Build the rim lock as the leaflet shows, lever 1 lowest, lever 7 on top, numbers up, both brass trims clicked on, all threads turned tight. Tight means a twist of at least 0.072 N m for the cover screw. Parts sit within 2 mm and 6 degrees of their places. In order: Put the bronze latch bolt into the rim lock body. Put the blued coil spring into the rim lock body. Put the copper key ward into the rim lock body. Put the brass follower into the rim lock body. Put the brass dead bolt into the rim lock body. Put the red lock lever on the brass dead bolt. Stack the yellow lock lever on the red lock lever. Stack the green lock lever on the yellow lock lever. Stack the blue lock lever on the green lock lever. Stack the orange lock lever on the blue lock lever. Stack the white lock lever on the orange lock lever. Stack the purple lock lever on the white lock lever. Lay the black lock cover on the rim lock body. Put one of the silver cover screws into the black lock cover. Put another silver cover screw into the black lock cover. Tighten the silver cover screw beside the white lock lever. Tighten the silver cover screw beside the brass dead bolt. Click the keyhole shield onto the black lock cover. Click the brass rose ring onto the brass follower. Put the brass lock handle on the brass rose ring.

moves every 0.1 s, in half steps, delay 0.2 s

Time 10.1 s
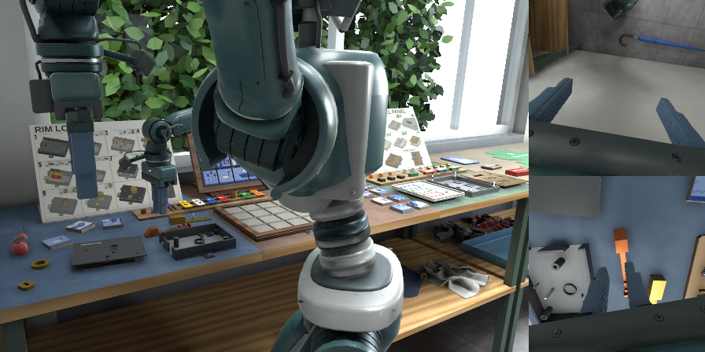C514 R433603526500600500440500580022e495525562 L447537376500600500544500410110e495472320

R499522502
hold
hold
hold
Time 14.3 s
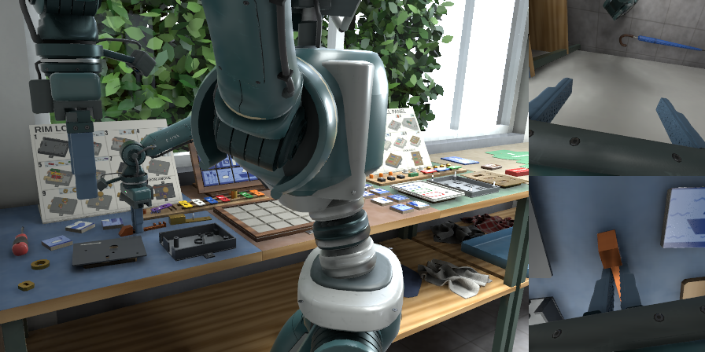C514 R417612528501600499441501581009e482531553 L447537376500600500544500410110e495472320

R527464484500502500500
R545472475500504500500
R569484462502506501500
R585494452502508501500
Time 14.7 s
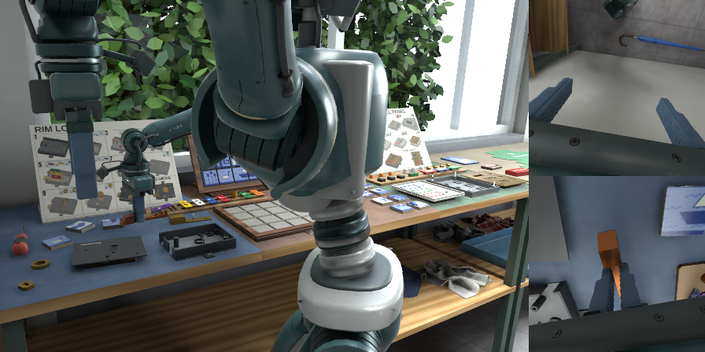C514 R421605525501600500442501582009e486527557 L447537376500600500544500410110e495472320

R587500448500508500500
R583502451498506499500e528498516
R559506464500504500500e517496510
R534510480
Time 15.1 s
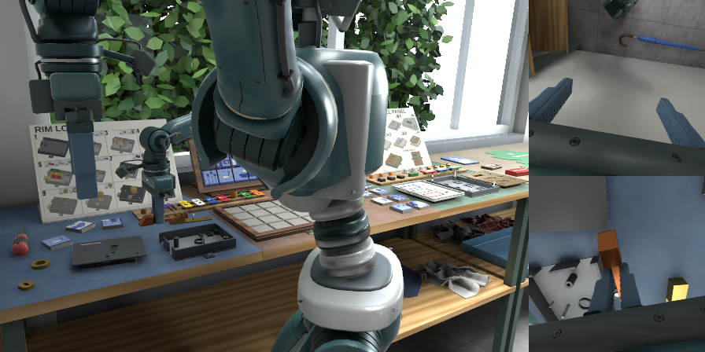C514 R438604514500600500447500585009e494526561 L447537376500600500544500410110e495472320

R512508493
R504504497498500499500
R500500500
hold
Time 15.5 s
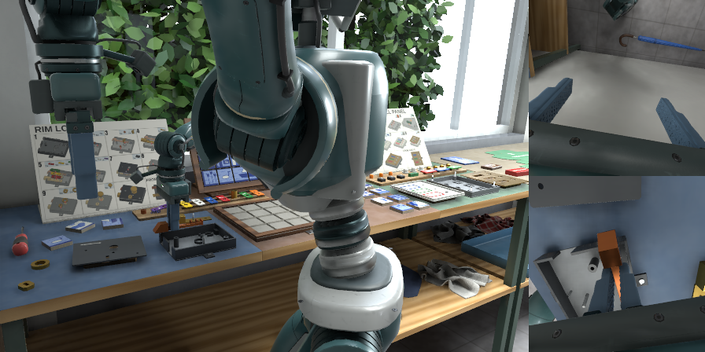C514 R445605510500600500448500585009e495527562 L447537376500600500544500410110e495472320

hold
R502504501497502501500
R504510500496502503500
R503514499
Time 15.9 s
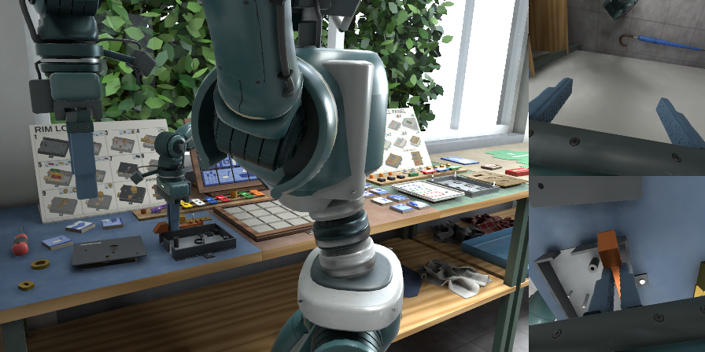C514 R445606510500600499448501586009e495527562 L447537376500600500544500410110e495472320

R500512500
R500506500
hold
hold
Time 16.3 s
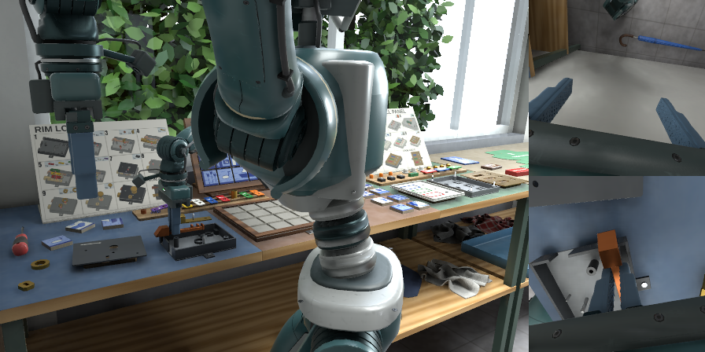C514 R445608510499600498449501586009e496528562 L447537376500600500544500410110e495472320

hold
R501498498
R503498499
R501498498501500498500
hold
R500500500
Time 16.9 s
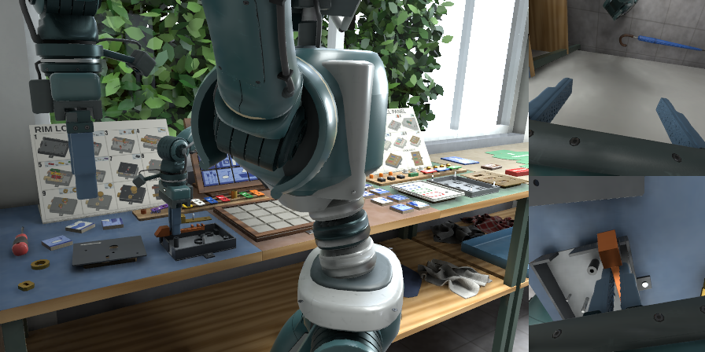C514 R446608510499600498449501586009e496528562 L447537376500600500544500410110e495472320

hold
R500500500
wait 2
R499504502
R499508502
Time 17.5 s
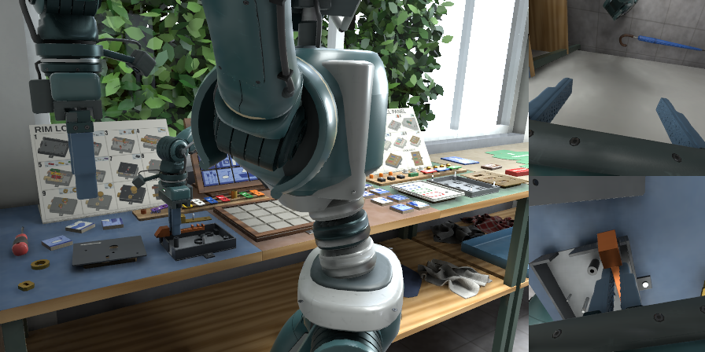C514 R446608510500600499449501586009e495528562 L447537376500600500544500410110e495472320

R500512500
R500514500
R500514500
R500512500
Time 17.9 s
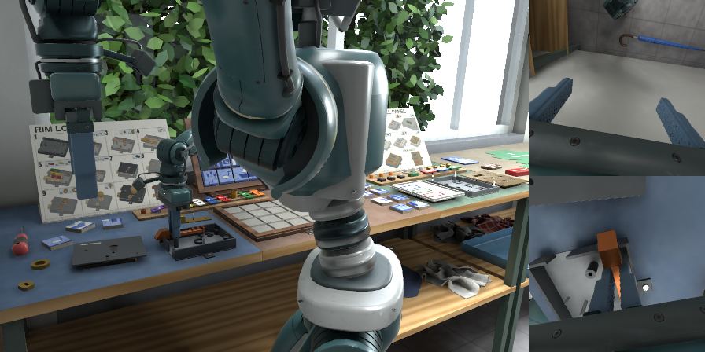C514 R446611510500600499449501586009e495529561 L447537376500600500544500410110e495472320

hold
hold
hold
R498504499
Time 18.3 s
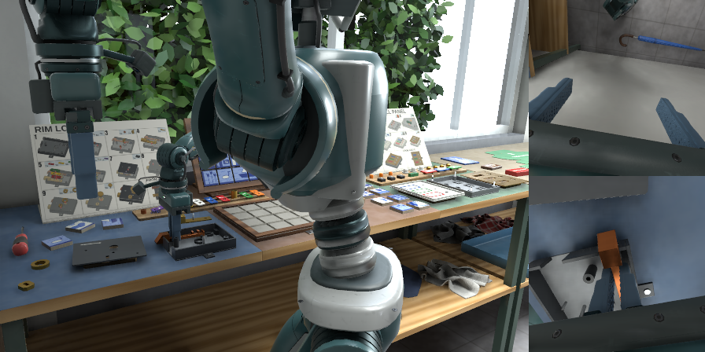C514 R446613510500600499449501586009e495530561 L447537376500600500544500410110e495472320

R498510499
R501508498
hold
hold
hold
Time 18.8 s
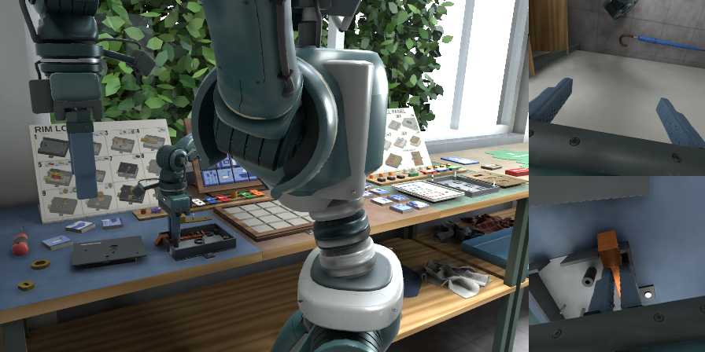C514 R445614510500600499449501586009e494531561 L447537376500600500544500410110e495472320

R500502500497500501510
R500502500499500502505
R500500500500500500500
hold
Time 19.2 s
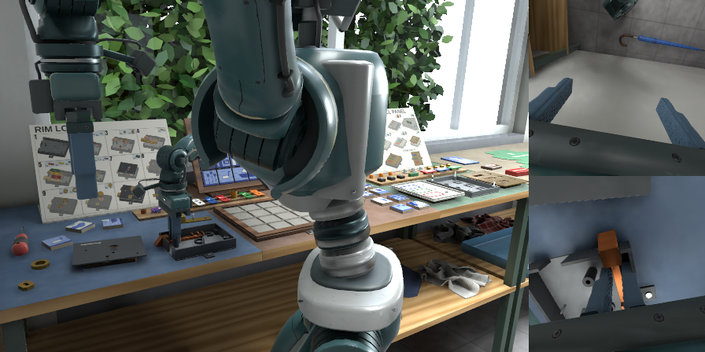C514 R446614510500600499449501586014e494531561 L448537376500600500544500410110e495472320

hold
hold
R500482500
R500462500
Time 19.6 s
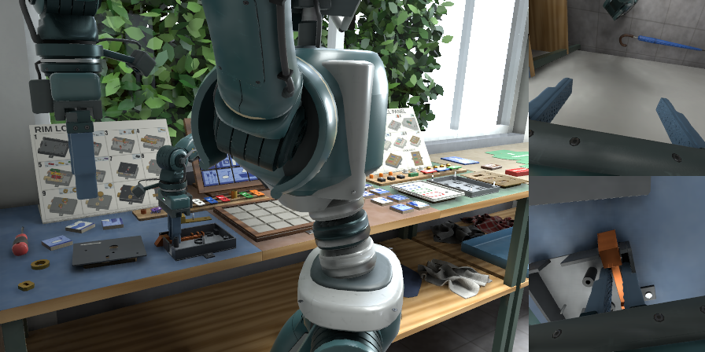C514 R446614510500600498449501586014e494531561 L447537376500600500544500410110e495472320

R500448500
R497444505
R490452522500504500500
R479464541500508500503
